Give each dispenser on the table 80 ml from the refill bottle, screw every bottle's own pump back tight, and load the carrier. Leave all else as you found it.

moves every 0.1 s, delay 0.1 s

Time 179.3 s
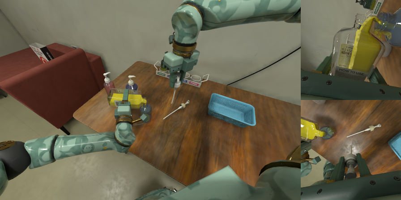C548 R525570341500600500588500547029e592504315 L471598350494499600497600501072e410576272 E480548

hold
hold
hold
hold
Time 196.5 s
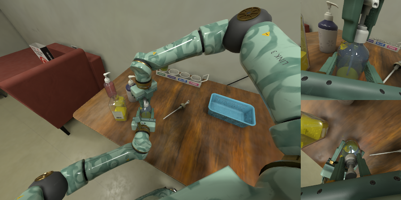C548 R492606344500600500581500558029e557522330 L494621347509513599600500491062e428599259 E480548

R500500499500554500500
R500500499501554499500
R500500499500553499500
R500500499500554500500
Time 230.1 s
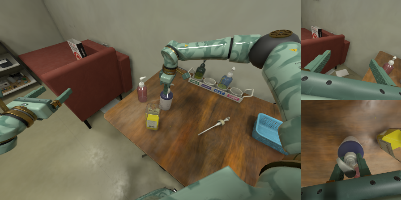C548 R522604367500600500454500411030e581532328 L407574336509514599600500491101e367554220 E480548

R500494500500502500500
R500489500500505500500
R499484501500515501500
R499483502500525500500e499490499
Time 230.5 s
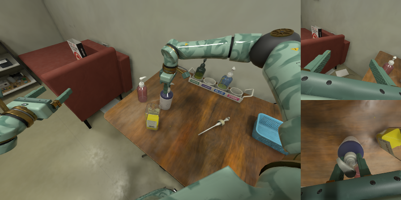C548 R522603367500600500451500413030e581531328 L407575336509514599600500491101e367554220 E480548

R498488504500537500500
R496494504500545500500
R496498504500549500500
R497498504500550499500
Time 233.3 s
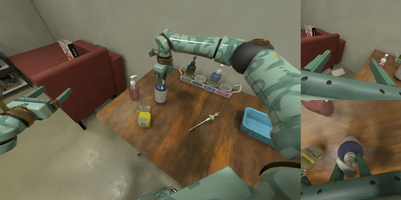C548 R515597375500600500557501582030e576538328 L407574336509514599600500491101e370554220 E480548

R500499499500501500500 B463477464
B471481472
B482488483
hold
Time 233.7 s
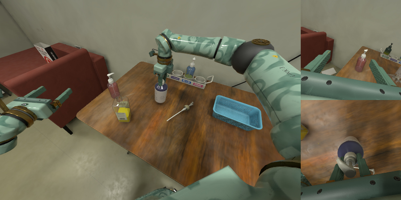C548 R515597376499600500558501582030e573538330 L407574336509514599600500491101e367554220 E480548

hold
hold
hold
hold
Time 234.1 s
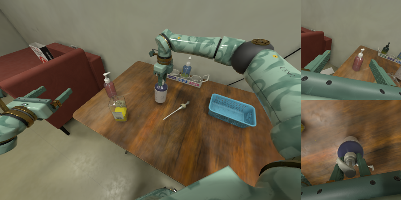C548 R515597375500600499558501582030e573538330 L407575336509515599600500491101e368554220 E480548

hold
hold
hold
hold
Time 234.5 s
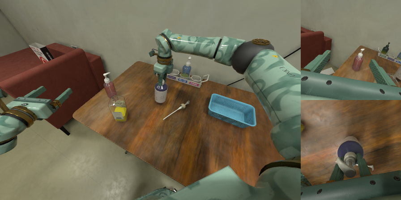C548 R515597375500600500558501582030e573538331 L407575336509514599600500491101e368554220 E480548

R496496494500498500500 L506503498500500500503
R491493487500496500500 L513508497
R483488477500492500500 L525516495
R477485468500489500500 L535522492
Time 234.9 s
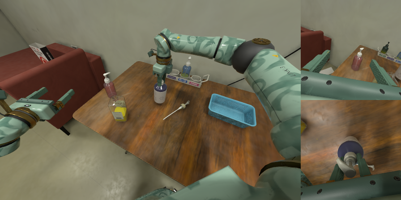C548 R513596372500600500554500584030e572536331 L410577336509514599600500491104e368557222 E480548

R472484462500486500500 L542527491
R471487459500485500500 L544529491501500500500
R471497459500485500500 L545530491
R472508461500485501500 L546529490
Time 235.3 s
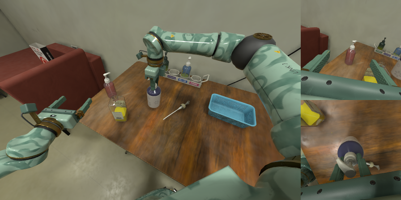C548 R501590356500600501536499593030e569534331 L428589332509514599600500491104e374569228 E480548

R476520467499487501500 L547528491
R483527475499490500500 L549527493e527535520
R490527485499494500500 L550525494e531534520
R495521492500497500500 L550523495e534533518
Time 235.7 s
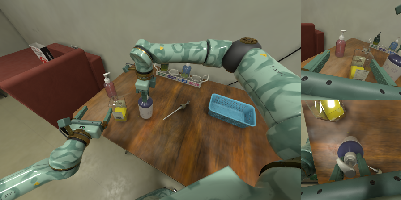C548 R492599344500600500520500598030e564540332 L447600329509514599600500491104e385584236 E480548

R499512497 L551522495e538532516
R500506499 L551522496500500500500e541530515
R500501500 L551521497e543528513
L551521498e544525512
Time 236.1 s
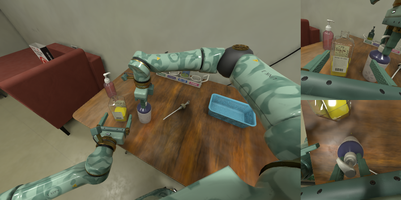C548 R491604343500600500519500598030e563542332 L466609328509514599600500491104e397594241 E480548

L548519501e544520512
L544517504e541515511
L534512504e532510509
L523508503e522506506
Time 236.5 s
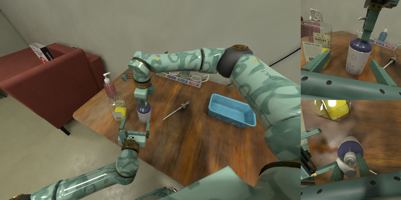C548 R491604343500600500519500598030e563542332 L486617328508514599600500492104e415603246 E480548

L511504502e511502503
Le503500501
hold
hold
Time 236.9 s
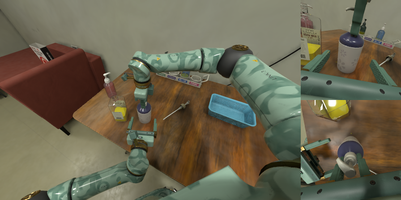C548 R491604343500600500519500598030e563542332 L492619330508514599600500491104e421604247 E480548

L499500504
L499501510
L499502519
L499503526500500500488
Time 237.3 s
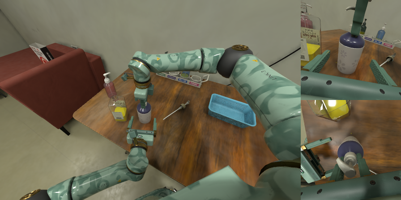C548 R491604343500600500519500598030e563542332 L492619331509514599600500491104e421604248 E480548

L501503529
L502503528
L502502522
L500501515
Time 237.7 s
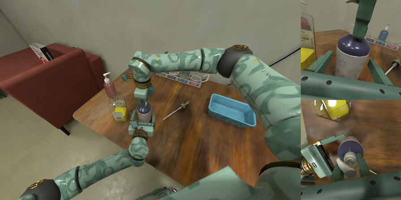C548 R491604343500600500519500598030e563542332 L492621344509514599600500491092e426601256 E480548

L500500506
hold
hold
L500500499500500500475
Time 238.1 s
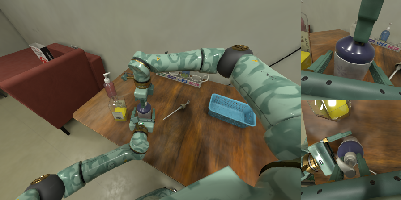C548 R491604343500600500519500598030e563542332 L492621347509514599600500491092e426600257 E480548

hold
hold
L500499500
hold
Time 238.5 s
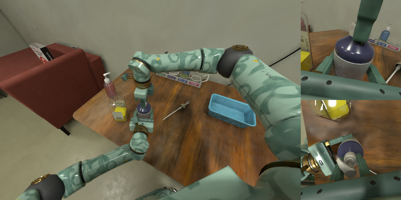C548 R491604343500600500519500598030e563542332 L492622347509514599600500491072e426600257 E480548

L500499500500500500494
hold
hold
R501500499500478500500
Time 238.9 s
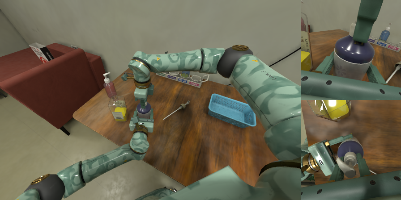C548 R491604343500600500519500598030e563542332 L492622347509514599600500491072e426600257 E480548

R501500499500456500500
R501500499500444500500
R500500499499444500500
R500500498499444500500
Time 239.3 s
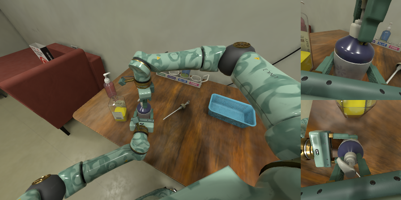C548 R491604343500600500471499596030e563540332 L492622347508514599600501492072e426600257 E480548

R501500498500445500500
R501500497500445500500
R501500498499446499500
R501500498499445499500
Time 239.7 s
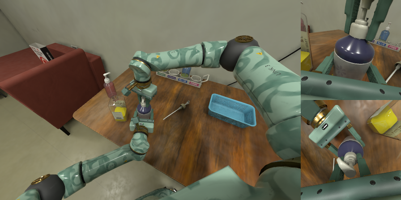C548 R491604343499600501411499546030e562536332 L492622347509513599600501491072e426600257 E480548

R501500498499445500500
R502500497499445500500
R502500497499445499500
R502500497499445499500
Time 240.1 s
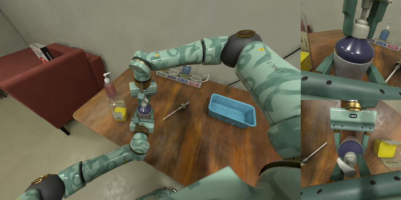C548 R491604343499600501408499461030e561532332 L493622346509514599600501491072e426600257 E480548

R502500498499445499500
R503500498499445499500
R503500498499445499500
R503500499500446499500 L497499501500499498500
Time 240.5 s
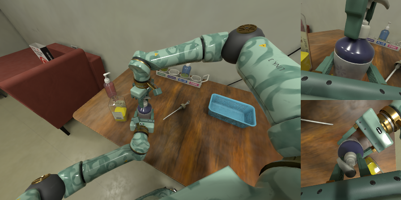C548 R491604343499600500454500411030e560530332 L493622347509514599600501491072e426600257 E480548

R503500499500446499500
R503500499500445499500
R503500499500445499500
R503500500500445499500
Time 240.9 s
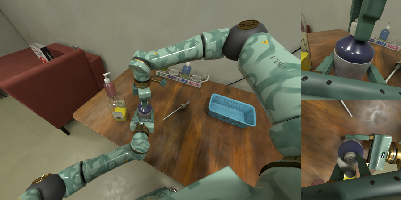C548 R491604343499600500539501408030e560526331 L493622347509514599600501491072e427600257 E480548

R503500500500446499500
R502500500500445499500
R502500501500445499500
R502500501500445499500
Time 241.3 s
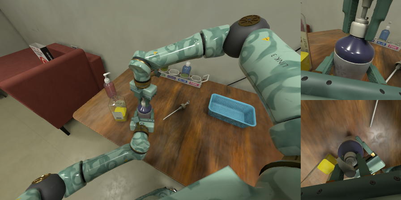C548 R491604343499600500593501463030e559524331 L493622347509514599600501491072e427600257 E480548

R502500501500446500500
R502500500500445500500 L498499499
R502501500500449500540
R501501500501467499540
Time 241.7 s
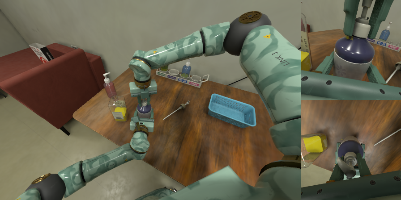C548 R491604343499600500596501529030e558523331 L492622347509514599600500491072e426600257 E480548

R501501500500487499540
R500499500500497500515
hold
hold
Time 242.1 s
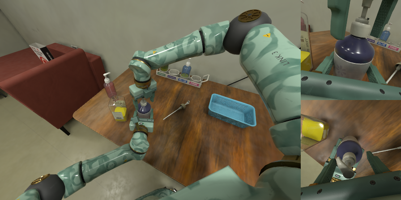C548 R492604343500600500583500556078e558523331 L492622347508514599600500492072e426600257 E480548

hold
hold
R500500499500523500500
R500500499500546500500
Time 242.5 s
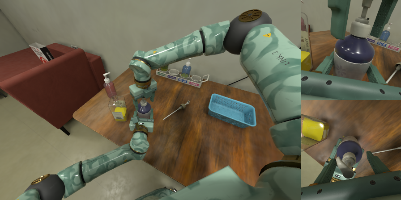C548 R491604343500600500584500554078e558523331 L492622347508514599600500491072e426600257 E480548

R500500499500557499500e499500500
R500499499501557499500
R500499500501557500500
R500499500500557500500
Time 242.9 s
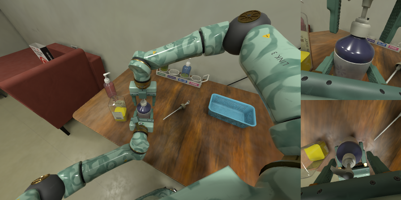C548 R491604343500600500599500486078e558523331 L492622347508514599600500492072e426600257 E480548

R500499500500557500500
R500499499501557500500
R500500499501557500500
R500500499500557500500
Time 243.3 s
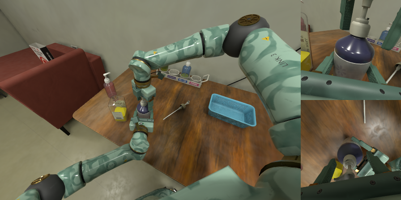C548 R491604343500600500548500412078e559526331 L492622347509514599600500491072e426600257 E480548

R500500500500557500500
R500499499501556500500
R500499499501557499500
R500499499500557499500
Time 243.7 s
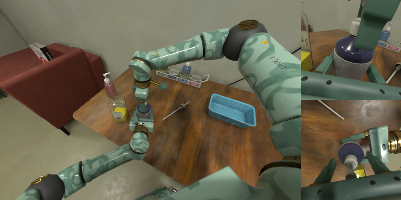C548 R491604343500600500468500405078e560528331 L492622347509514599600500491072e426600257 E480548

R500500500500557500500
R500500500501557500500
R500499499501557500500
R500499499500557500500
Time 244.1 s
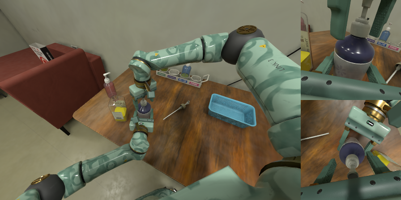C548 R491604343500600500409500459078e561532332 L492622347508514599600500491072e426600257 E480548

R501500500500557500500
R500500500500557499500
R500499499500556499500
R500499499501557500500
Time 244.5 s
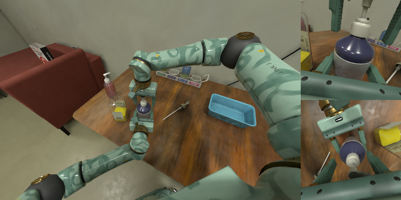C548 R491604343500600500408500540078e562535332 L492622347508514599600500491072e426600257 E480548

R500500499501557500500
R500500499500556500500
R500500500500557500500e500507500
R500500500500554500500
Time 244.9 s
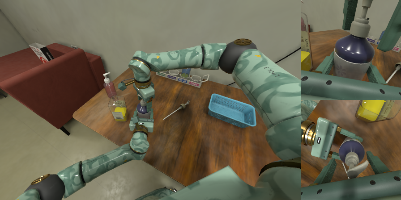C548 R491604343500600500467500594078e563539332 L492622347509514599600500491072e426600257 E480548

R500499499500534500500
hold
R500499499500502500500
R500500500500500500460
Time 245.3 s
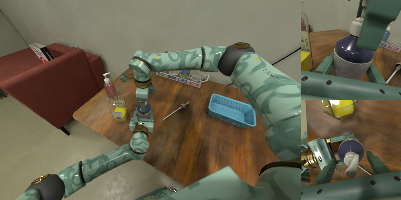C548 R491604343500600500507500600078e563541332 L492622347508514599600500491072e426600257 E480548

R500500500500500500460
R500500499500499500460
R500499499500500500479
hold
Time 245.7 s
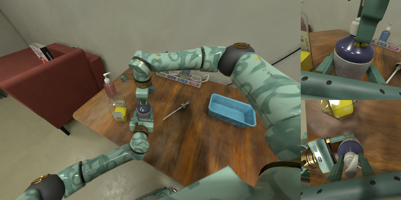C548 R491604343500600500507500600030e563541332 L492622347508514599600500491072e426600257 E480548

hold
hold
hold
hold
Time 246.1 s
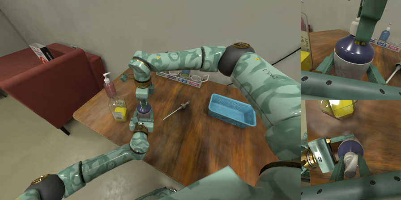C548 R491604343500600500507500600029e563541332 L492622347509514599600500491072e426600257 E480548

hold
R501499499
hold
hold
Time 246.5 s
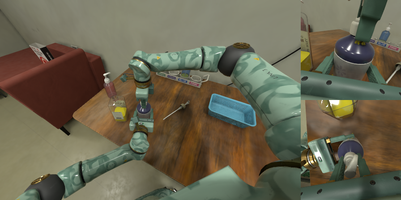C548 R492604343500600500507500600029e563541332 L492622347509514599600500491072e426600257 E480548

hold
R500499499500477500500
R500499499500454500500
R501499498500443500500
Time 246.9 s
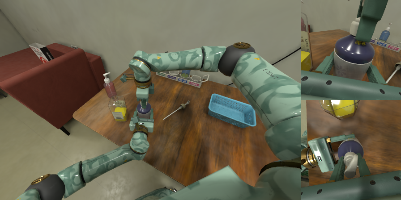C548 R492604343500600500486500599029e563539332 L492622347508514599600500491072e426600257 E480548

R501499498500442500500
R500499498500442500500
R500499498499442500500
R500499498499443500500
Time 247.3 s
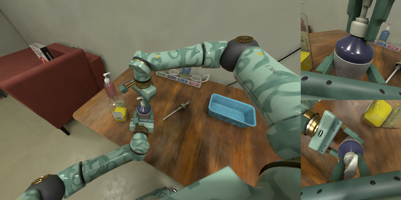C548 R492604343500600501424499565029e562536332 L492622347509513599600501491072e426600257 E480548

R501499497499442500500
R501499497499443500500
R502499497499442500500
R502499497499442500500
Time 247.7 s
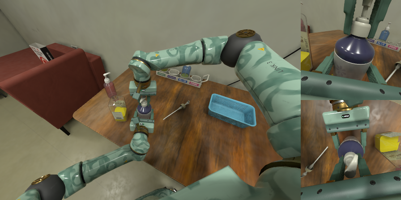C548 R491604343500600501401500488029e561532332 L493621346509513599600501491072e426600257 E480548

R502499497499442500500
R502499498498443499500
R502499498498442499500
R503499498499443499500
